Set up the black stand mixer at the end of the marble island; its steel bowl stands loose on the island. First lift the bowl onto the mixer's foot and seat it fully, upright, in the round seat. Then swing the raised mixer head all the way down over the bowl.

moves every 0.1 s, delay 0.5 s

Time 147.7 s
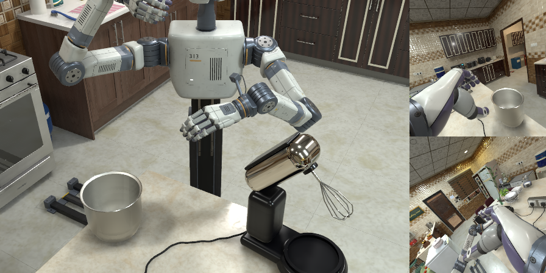C534 R472611587596528494498486401096t515488623i521606624m504606625r487607622l472604602e383672607 L491682523431572496556556561064t515492625i521414625m504414625r488413622l472411609e587707587

L457537517497504498500
L461533515497504498500
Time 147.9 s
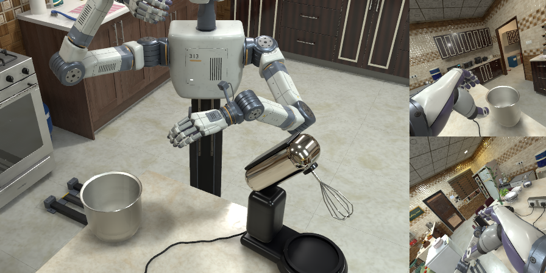C534 R473611587596528494498486401096t515488623i521606624m504606625r487607622l472604602e383672607 L482690525433574497560556557064t515492625i521414625m504414625r488413622l472411609e582710587

L466530514498503498500
L473524512499502498500
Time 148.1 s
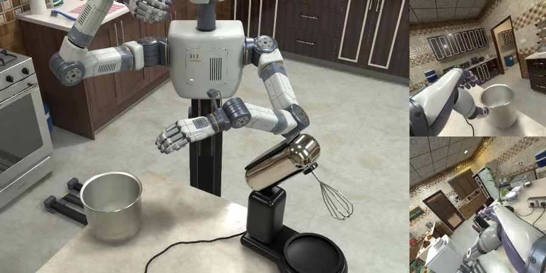C534 R473611587596528494498486401096t515488623i521606624m504606625r487607622l472604602e383672607 L475695527434575498562556554064t515492625i521414625m504414625r488413622l472411609e577713586

L479519511499501499500
L489510506
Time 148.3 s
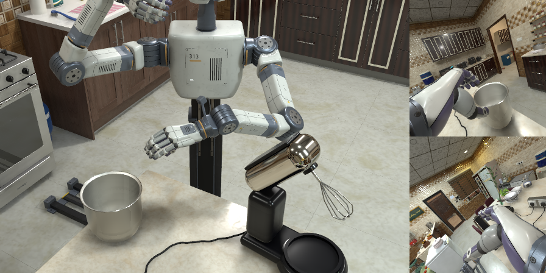C534 R473611587596528494498486401096t515488623i521606624m504606625r487607622l472604602e383672607 L464705530436577499566556550064t515492625i521414625m504414625r488413622l472411609e572716587

L496504502
hold
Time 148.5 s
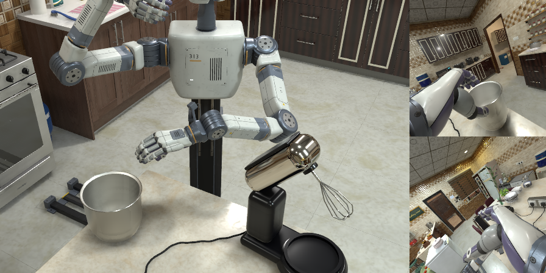C534 R473611587596528494498486401096t515488623i521606624m504606625r487607622l472604602e383672607 L458710533436577499567556548064t515493625i521414625m504414625r488413622l472411609e568719587

hold
L500500500
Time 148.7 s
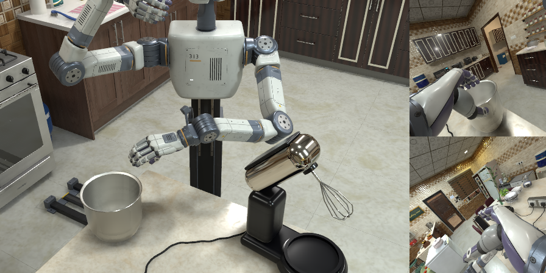C534 R472611587596528494498486401096t515488623i521606624m504606625r487607622l472604602e383672607 L452715535438578499569556546064t515492625i521414625m504414625r488413622l472411609e564720588

L499502499t500496500i500505500m500505500r500505500l500505500
L497509495500501500500
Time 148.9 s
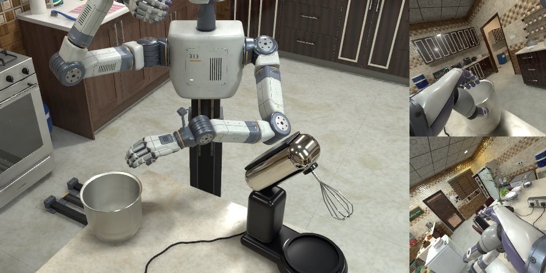C534 R472611587596528494498486401096t515488623i521606624m504606625r487607622l472604602e383672607 L449718537438578499569556546064t515492625i521414625m504414625r488413622l472411609e562722588

L494517490t500496500i500505500m500505500r500505500l500505500
L493524489t500496500i500505500m500505500r500505500l500504500
L494527491t500496500i500505500m500505500r500505500l500505500
L497529495t500496500i500505500m500505500r500505500l500505500
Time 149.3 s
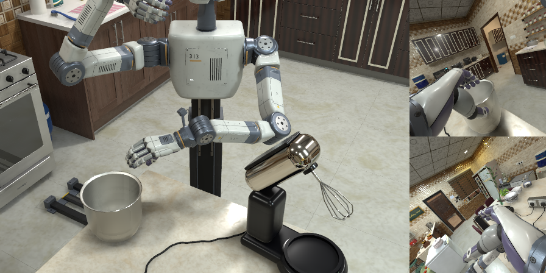C534 R473611587596528494498486401096t515488623i521606624m504606625r487607622l472604602e383672607 L450718537438578499569556546064t515492625i521414625m504414625r488413622l472411609e562722588

L498527498t500496500i500505500m500505500r500505500l500505500
L499524499t500496500i500505500m500505500r500505500l500505500
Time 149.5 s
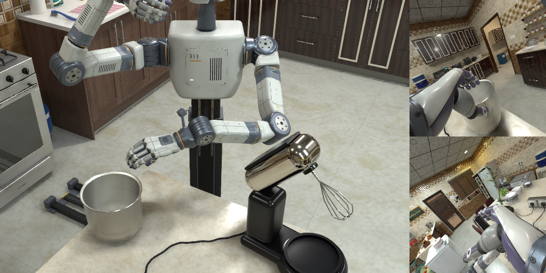C534 R473611587596528494498486401096t515488623i521606624m504606625r487607622l472604602e383672607 L449719536438578499569556546058t515490625i521417625m504417625r488417622l472416609e561722589

L499519499t500496500i500505500m500505500r500505500l500505500
L500512499500500499500t500495500i500501500m500505500r500505500l500505500
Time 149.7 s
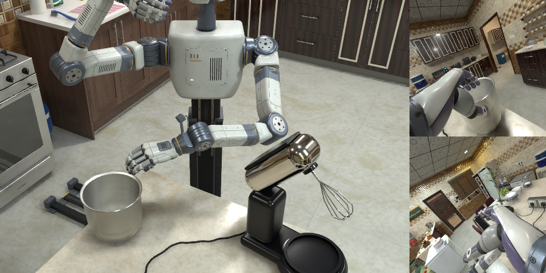C534 R473611587596528494498486401096t515488623i521606624m504606625r487607622l472604602e383672607 L448723534438578499569556545053t515488625i521420625m504420625r488419622l472418609e559723589

L500505500t500495500m500505500r500505500l500505500
Lt500495500i500499500m500505500r500505500l501500500
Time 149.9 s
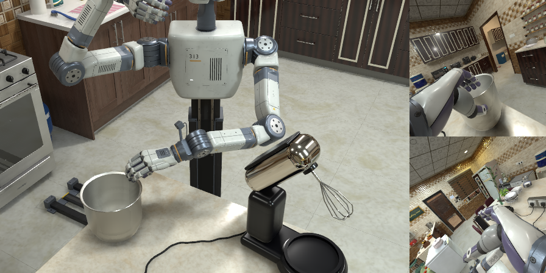C534 R472611587596528494498486401096t515488623i521606624m504606625r487607622l472604602e383672607 L447729533438578499569556545047t515486625i521423625m504423625r488422622l472421609e558725590

Lt500495500m500505500r500505500l500499500
Lt500495500m500505500r500505500
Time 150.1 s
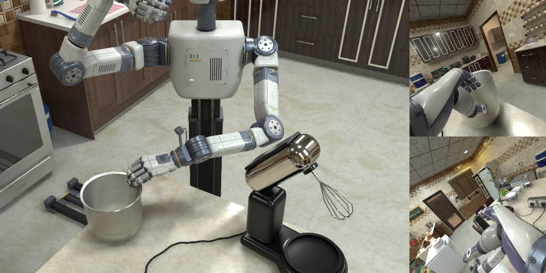C534 R473611587596528494498486401096t515488623i521606624m504606625r487607622l472604602e383672607 L447734532437578499569556545042t515483625i521425626m504426625r488425622l472424609e557728592

Lt499495500m500505500r500505500
Lt499495500m500503500r500505500
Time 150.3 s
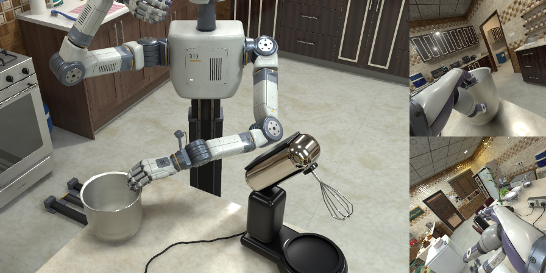C534 R472611587596528494498486401096t515488623i521606624m504606625r487607622l472604602e383672607 L446737532438578499569556545038t515481625i521427626m504429625r488429622l472427609e556729592

Lt500495500m500500499r500505500
Lt500495500r500505500
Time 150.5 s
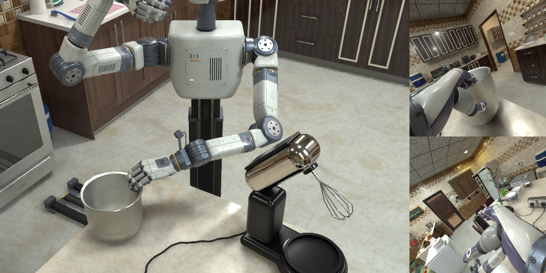C534 R472611587596528494498486401096t515488623i521606624m504606625r487607622l472604602e383672607 L446737532438579499570556545034t515479625i521426626m504432625r488431622l472428609e556728592

Lt500495500r500505500
Lt500495500r500501500
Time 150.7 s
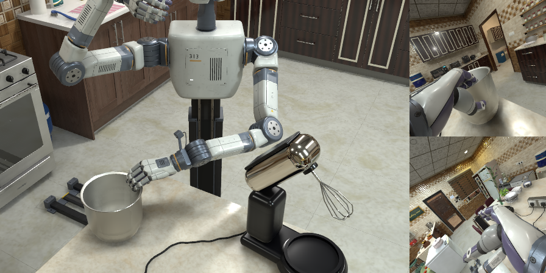C534 R473611587596528494498486401096t515488623i521606624m504606625r487607622l472604602e383672607 L446737532438579499570555545030t516475625i521425626m504435626r488435622l473426609e556728592

Lt500495500
Lt500495500
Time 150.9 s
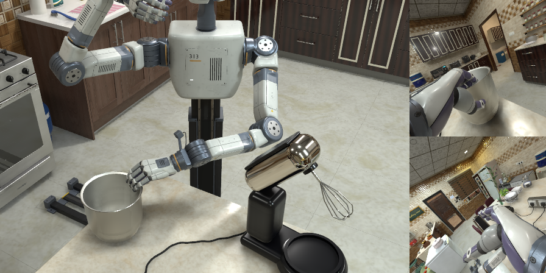C534 R472611587596528494498486401096t515488623i521606624m504606625r487607622l472604602e383672607 L446737532438579499570555545026t515472625i521425626m504436626r488438622l473426609e556728592

Lt500495500
Lt500495500
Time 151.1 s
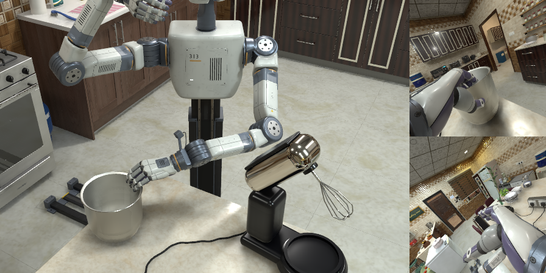C534 R472611587596528494498486401096t515488623i521606624m504606625r487607622l472604602e383672607 L446737532438579499570555545023t515469625i521425626m504435625r488441622l473426609e556728592

Li500501499r500498500
Lt501491496i500507499m500502499r500495499
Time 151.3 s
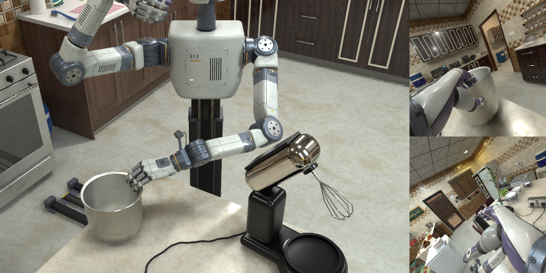C534 R472611587596528494498486401096t515488623i521606624m504606625r487607622l472604602e383672607 L446737532438579499570555545020t515466625i521426626m504435625r487442622l472426609e556728592

Lt502479489i500514497m500506498l500502500
Lt504468481i499520495m500510497r500497500
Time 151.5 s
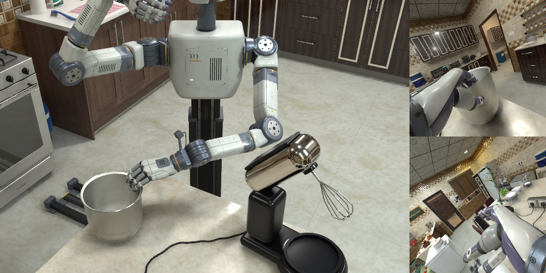C534 R472611587596528494498486401096t515488623i521606624m504606625r487607622l472604602e383672607 L446737532438579499570555545017t515463625i521426626m504435625r488441622l472426609e556728592

L500499500t504473482i499519494m500509496r500504499l500503500
L500493500t502481489i500515496m500506498r500504499
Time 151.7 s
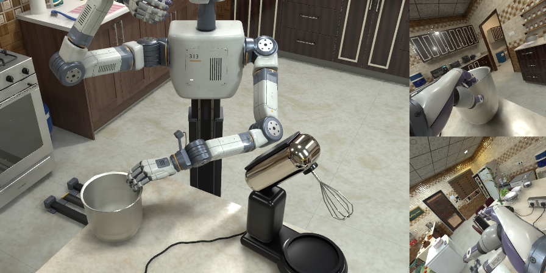C534 R472611587596528494498486401096t515488623i521606624m504606625r487607622l472604602e383672607 L446737532438579499570555545015t515461625i521426626m504435625r488441622l472426609e556728592

L500485500i500516495m501507497r500504499l500503500
L500474500t501480488i500517495l501503500e504488492
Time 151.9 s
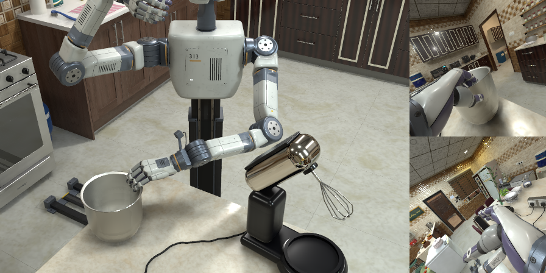C534 R472611587596528494498486401096t515488623i521606624m504606625r487607622l472604602e383672607 L446737532438579499570555545011t515457624i521427625m504436625r488439622l472426609e556728592

L500468500t501477485i500519494m501508496l500503500e505484491
L501466501i500520494r500501500
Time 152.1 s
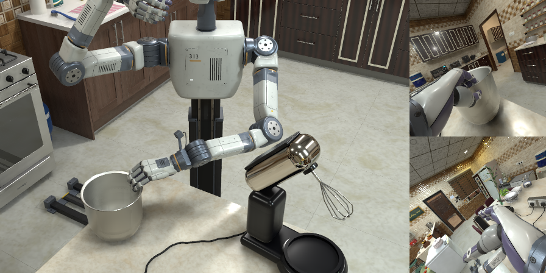C534 R472611587596528494498486401096t515488623i521606624m504606625r487607622l472604602e383672607 L446737532438579499570555545000t517448620i521431625m504439624r488436621l472427609e556728592

L501471501498500502500m500508496l500502500
L501482501t499476485m500509496l501502500
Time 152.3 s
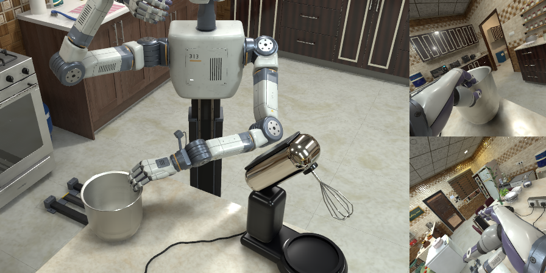C534 R473611587596528494498486401096t515488623i521606624m504606625r487607622l472604602e383672607 L447737532439579499570555545000t518447619i520432624m504439624r488440621l472427609e556728592

L500492500
hold
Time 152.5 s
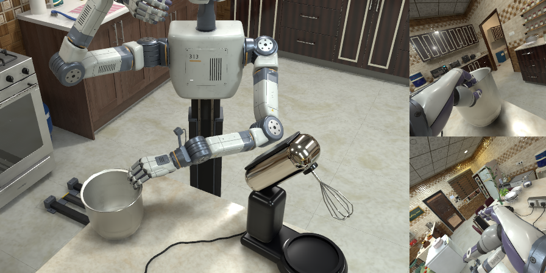C534 R472611587596528494498486401096t515488623i521606624m504606625r487607622l472604602e383672607 L446733532439579500570554546000t519447620i520431625m504440624r488441620l472429609e557726591

hold
L500498501
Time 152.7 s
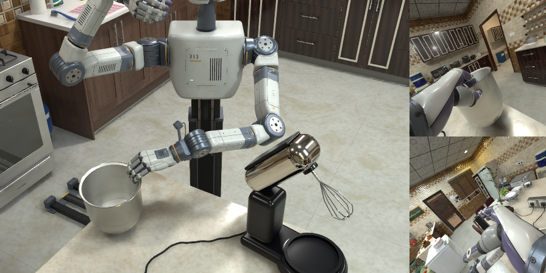C534 R473611587596528494498486401096t515488623i521606624m504606625r487607622l472604602e383672607 L446726532439579500570554546000t519447620i520432625m504440624r488441620l472430609e558722589

Lt498476485i501521493r500501500l500501500
hold
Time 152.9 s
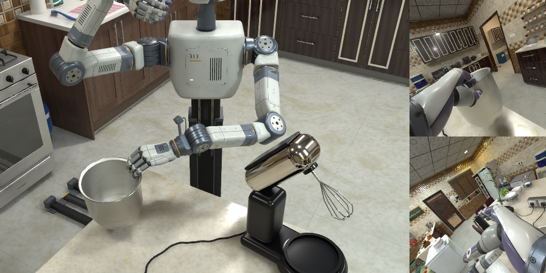C534 R472611587596528494498486401096t515488623i521606624m504606625r487607622l472604602e383672607 L447722532438579499570555545000t519447620i520432625m504440624r488442620l473431609e558721588

L500498501
Li500520493r500499500
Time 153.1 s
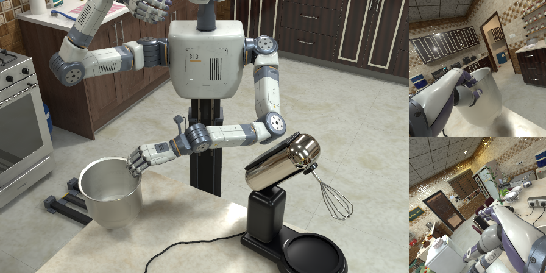C534 R472611587596528494498486401096t515488623i521606624m504606625r487607622l472604602e383672607 L447722532438579499570555545000t519447620i519432625m504441624r488442620l473431609e558721588

L500498501
hold
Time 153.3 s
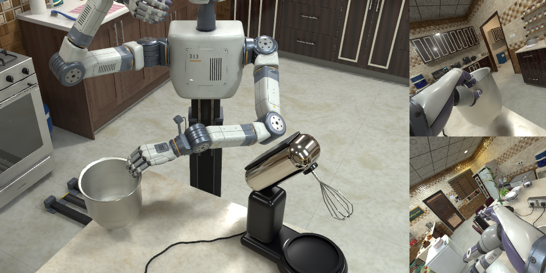C534 R472611587596528494498486401096t515488623i521606624m504606625r487607622l472604602e383672607 L447722532438579499570555545000t519447620i519432625m504441624r488442620l473431609e558721588

Lt497477484m501509495r500501500
L501498501
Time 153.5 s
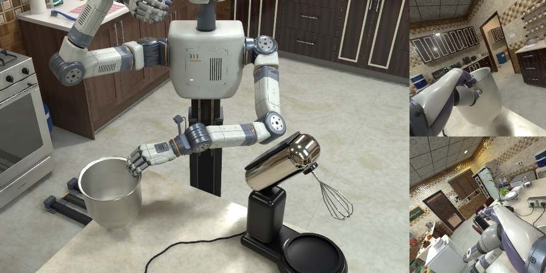C534 R472611587596528494498486401096t515488623i521606624m504606625r487607622l472604602e383672607 L447722532438579499570555545000t519447620i520432625m504441624r488442620l473432609e558721588

L509498504498500501500
L523496510t496477485r500499500
